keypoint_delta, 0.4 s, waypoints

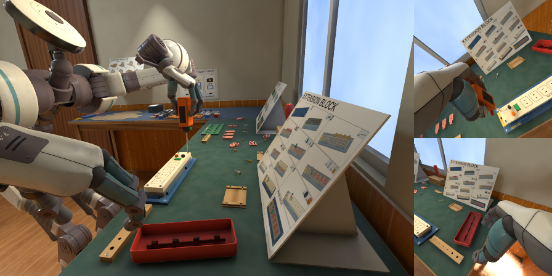R -169 175 260, -1 90 43, 100 0 1, 80, tips 21 8 153, 30 108 155, 6 108 155. L -90 120 784, -2 100 2, -96 -2 27, 36, tips 14 -28 152, 30 -83 154, 7 -86 154. Base. Camera 329, -2 28 96, 100 6 0

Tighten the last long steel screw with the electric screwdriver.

R501500500495501500504501500t500501500i500500500m500500500 L500505500514501496483501505t509468491i499515496m500511497 B500500500
